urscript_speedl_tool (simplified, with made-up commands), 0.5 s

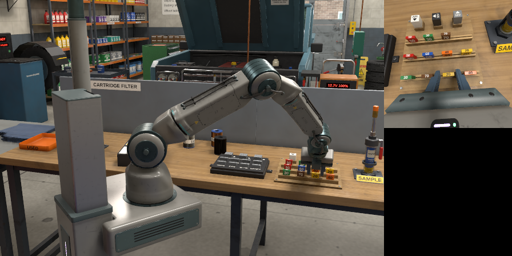R 468 573 1450, 17 81 56, 96 0 -29, 38. Base. Camera 615, 0 27 96, 100 0 0

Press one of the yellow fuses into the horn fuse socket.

speedl(in_tool([-0.004, 0.000, 0.007, 0.00, 0.00, 0.00]), a=5)
rq_move(167)
set_base([0.000, 0.000, 0.000])
